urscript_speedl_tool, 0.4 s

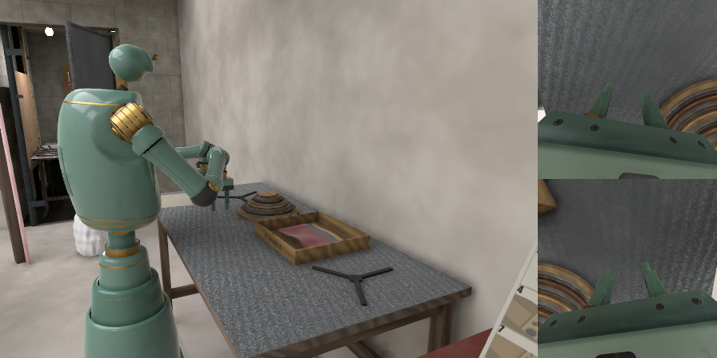R -207 450 1491, 0 100 0, -93 0 -38, 45. L -283 447 1678, 0 100 0, 92 0 38, 45. Base. Camera 540, 0 22 98, 100 1 0

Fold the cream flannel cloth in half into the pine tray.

speedl(in_tool([0.000, 0.000, 0.000, 0.00, 0.00, 0.00]), a=5) # right
rq_move(150) # right
speedl(in_tool([0.000, 0.000, 0.000, 0.00, 0.00, 0.00]), a=5) # left
rq_move(150) # left
set_base([-0.032, 0.240, 0.004])
